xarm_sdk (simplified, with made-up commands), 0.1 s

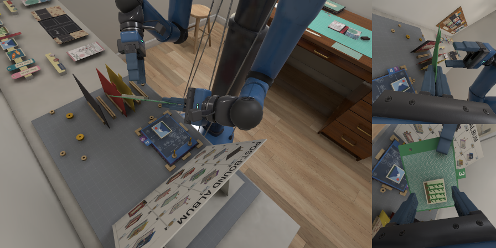R 443 -11 271, 40 65 -65, 49 45 75, 75. L 427 114 259, 36 -86 -35, -55 -50 67, 6. Base. Camera 651 391 670, -43 -37 -82, -74 67 8
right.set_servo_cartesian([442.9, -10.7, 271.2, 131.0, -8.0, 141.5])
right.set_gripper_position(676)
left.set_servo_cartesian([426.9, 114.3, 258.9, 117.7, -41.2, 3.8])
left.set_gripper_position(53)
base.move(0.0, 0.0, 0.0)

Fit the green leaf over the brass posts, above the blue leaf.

right.set_servo_cartesian([444.9, -8.2, 268.9, 131.0, -7.9, 141.6])
left.set_servo_cartesian([426.9, 114.5, 258.9, 117.5, -41.3, 3.8])
left.set_gripper_position(0)
base.move(-0.1, 0.0, 0.0)
